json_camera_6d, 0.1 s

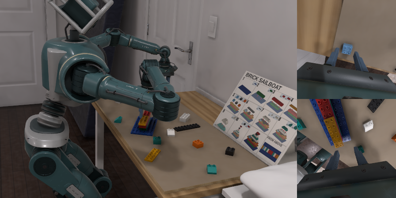R -3 69 1444, -5 94 34, 98 11 -18, 46. L 82 -65 1982, -4 94 33, -89 12 -45, 46. Base. Camera 650, 5 -94 -33
{"right": {"position": [-0.003, 0.069, 1.444], "rotation": [0.207, -0.321, 0.924, 0.977, 0.115, -0.179], "gripper": 0.046}, "left": {"position": [0.082, -0.065, 1.982], "rotation": [0.460, 0.315, -0.830, -0.887, 0.118, -0.447], "gripper": 0.046}, "base": [0.000, 0.000, 0.000]}

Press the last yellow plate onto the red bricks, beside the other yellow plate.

{"right": {"position": [0.006, 0.087, 1.402], "rotation": [0.258, -0.314, 0.914, 0.965, 0.131, -0.227], "gripper": 0.046}, "left": {"position": [0.082, -0.065, 1.982], "rotation": [0.460, 0.315, -0.830, -0.887, 0.119, -0.447], "gripper": 0.046}, "base": [0.000, 0.000, 0.000]}
